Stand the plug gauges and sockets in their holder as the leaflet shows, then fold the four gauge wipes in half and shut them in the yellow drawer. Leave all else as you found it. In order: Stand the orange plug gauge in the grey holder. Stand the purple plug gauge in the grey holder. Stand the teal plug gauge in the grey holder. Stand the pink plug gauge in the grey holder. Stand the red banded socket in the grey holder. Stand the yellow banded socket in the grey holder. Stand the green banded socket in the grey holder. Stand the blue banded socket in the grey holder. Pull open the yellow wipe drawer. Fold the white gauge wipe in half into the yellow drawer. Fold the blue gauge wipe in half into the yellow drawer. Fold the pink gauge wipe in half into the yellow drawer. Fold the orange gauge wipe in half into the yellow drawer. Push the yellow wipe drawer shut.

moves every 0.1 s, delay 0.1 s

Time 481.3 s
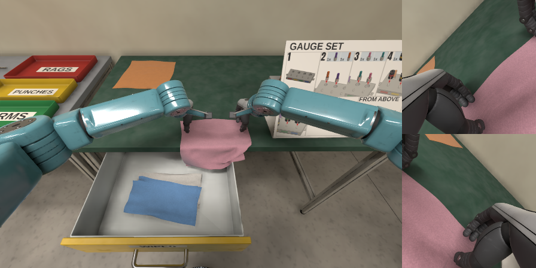C549 R536611359500600501495499600034t515523624i521572625m504572625e597556291 L488611358500600500498500400029t515473623i521431625m504428624e423562296 E500549

R501502500t500499500 Lt500500501m500502501
Rt500504500i500498500m500499500 Lt500506502i500496501m500500501
R501502501t501509499i500495500m500497500 L500502500
Rt501514497i500492498m500495499 Lt500506500i500495500
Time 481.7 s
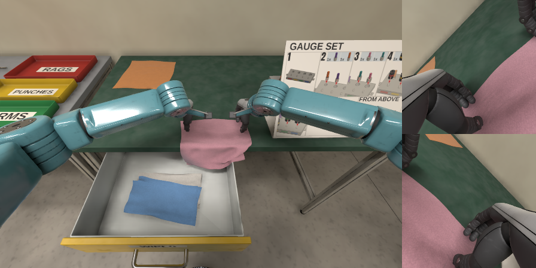C549 R536611359500600500495500600035t515522624i521572625m504572625e597556291 L488611358500600501498501400028t515473624i521431625m504429625e423562296 E500549

Rt501511498i500493499 Lt500506500i500495500
Rt499494502i500502501m500501501
Ri500506501 Lt500505501i500497501
R500500500500500500500i500507501m500503501 L500500500500500500500
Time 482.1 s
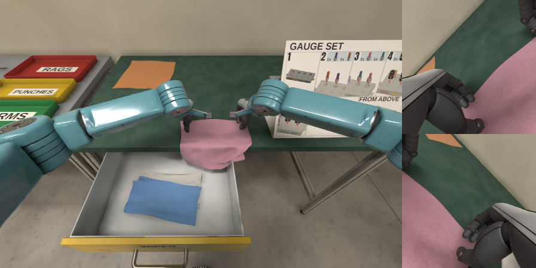C549 R536611359500600500495500600024t516529623i521567625m504570625e597556291 L488611358500600501498501400034t515477624i521428625m504429625e423562296 E500549

Rt500493501i500506501
Rt500493500i500503501 Lm501500500
Rt500493500i500501500m500502501
Ri500499500 Li500499500
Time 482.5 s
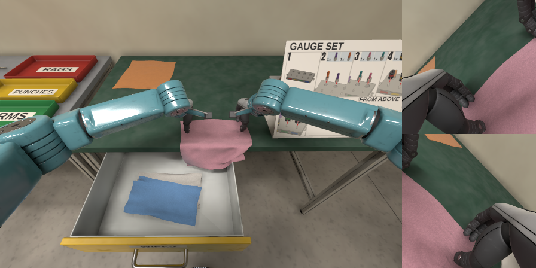C549 R536611359500600500495499600035t515523624i521573626m504572625e597556291 L488610358500600501498501400037t515480625i521427626m504428625e423562296 E500549

Rt500497500 Lt500500501
Lt500499500i501500500m499500500
R500502500t500499500 L500502501
R500503500 L500503501t500497499i500502500m500502500
R499504500t500501501i500499500 L500504501t500494499i499503500m500501500
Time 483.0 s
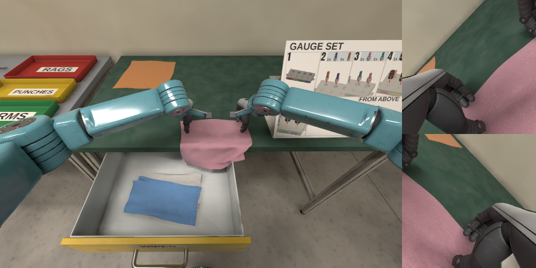C549 R536611359500600501495499600037t515520624i521573626m504571625e597556291 L488611358500600501498501400037t515480625i522428626m504429625e423562297 E500549

R499504501i500498500 Lt501488498i499506499m500502499
Rt500502500 Lt501484497i499509498m500503499
Lt501486497i500509498m500504499
R500504500 Lt500494499
